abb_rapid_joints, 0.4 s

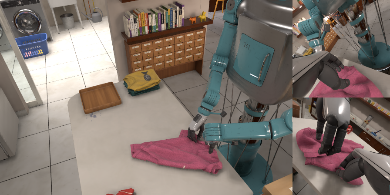R joints 18 -2 -51 76 -12 -55 52, 414 58 15, -2 15 -99, 99 14 0, 0, tips 16 43 122, 17 57 125, 4 52 122. L joints 42 27 -56 69 84 -79 -93, 409 154 58, 1 2 -100, 46 89 3, 37, tips 15 -21 124, 21 -73 126, 4 -73 126. Torso joints 432. Base. Camera 875 715 899, -24 -75 -61, -93 36 -7
T_ROB_R: MoveAbsJ [17.8,-2.0,-50.6,76.0,-11.6,-55.0,51.7], vmax, fine, tool0;
T_ROB_R: g_MoveTo 0.0;
T_ROB_R: Set_thumb [16.0,43.0,121.7];
T_ROB_R: Set_index [16.7,56.9,124.7];
T_ROB_R: Set_middle [3.9,52.3,122.4];
T_ROB_L: MoveAbsJ [42.2,27.4,-55.6,68.7,83.7,-78.7,-92.7], vmax, fine, tool0;
T_ROB_L: g_MoveTo 37.1;
T_ROB_L: Set_thumb [14.6,-20.8,124.4];
T_ROB_L: Set_index [20.8,-73.0,125.6];
T_ROB_L: Set_middle [4.0,-72.8,125.5];
Set_torso [432.0];
Set_base [0.0,0.0,0.0];

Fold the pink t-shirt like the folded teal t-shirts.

T_ROB_R: MoveAbsJ [17.8,-2.0,-50.7,75.5,-11.7,-54.8,51.8], vmax, fine, tool0;
T_ROB_R: Set_thumb [18.7,64.5,111.5];
T_ROB_R: Set_index [19.6,39.1,117.5];
T_ROB_R: Set_middle [4.5,48.3,120.5];
T_ROB_L: MoveAbsJ [41.5,24.6,-56.2,62.5,82.9,-76.8,-97.2], vmax, fine, tool0;
T_ROB_L: g_MoveTo 37.2;
T_ROB_L: Set_thumb [14.7,-20.5,124.4];
T_ROB_L: Set_index [20.8,-72.8,125.6];
T_ROB_L: Set_middle [4.0,-72.5,125.3];
Set_base [0.0,-0.2,0.0];
